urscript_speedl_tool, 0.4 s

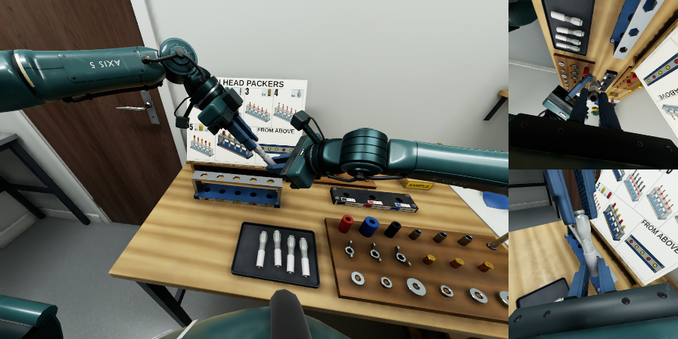R 49 279 363, -57 56 60, 50 -34 80, 17. L -7 219 373, 65 75 -9, 15 -1 99, 20. Base. Head 8 39. Camera 492, 0 63 78, 100 0 0

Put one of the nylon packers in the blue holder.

speedl(in_tool([0.000, 0.000, 0.000, 0.00, 0.00, 0.00]), a=5) # right
rq_move(230) # right
speedl(in_tool([0.000, 0.000, 0.000, 0.00, 0.00, 0.00]), a=5) # left
rq_move(232) # left
set_base([0.000, 0.000, 0.000])
set_head([0.00, 0.00])
